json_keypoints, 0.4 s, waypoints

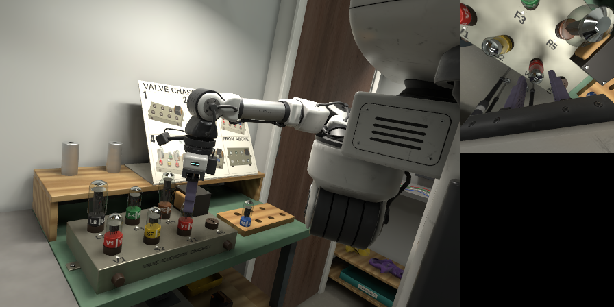R 563 -1 127, 1 1 -100, 63 -77 0, 42. Base. Camera 142 474 385, 56 -80 -20, -79 -59 16
{"arm": {"points": [560.7, -1.6, 246.8, 543.0, 23.0, 126.6, 582.1, -24.8, 126.9]}, "base": [0.0, 0.0, 0.000]}

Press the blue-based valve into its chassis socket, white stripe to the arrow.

{"arm": {"points": [536.5, -64.4, 267.2, 518.6, -39.8, 147.0, 557.8, -87.6, 147.3]}, "base": [-0.3, -0.4, 0.000]}
